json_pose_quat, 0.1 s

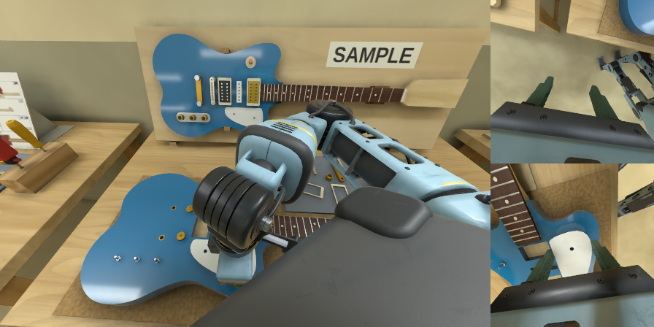R 277 -85 931, 0 0 -100, -82 57 0, 72. L 354 400 1031, 0 0 -100, -59 -81 0, 70. Base. Head -32 45. Camera 186 -43 1304, 60 -37 -71, -53 -85 0
{"right": {"position": [0.277, -0.085, 0.931], "rotation": [0.002, 0.463, -0.886, 0.000], "gripper": 0.072}, "left": {"position": [0.354, 0.400, 1.031], "rotation": [0.001, -0.950, 0.312, 0.002], "gripper": 0.070}, "base": [0.000, 0.000, 0.000], "head": [-0.557, 0.785]}

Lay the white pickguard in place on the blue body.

{"right": {"position": [0.277, -0.085, 0.920], "gripper": 0.061}, "left": {"position": [0.355, 0.400, 1.031], "gripper": 0.069}, "head": [-0.555, 0.785]}
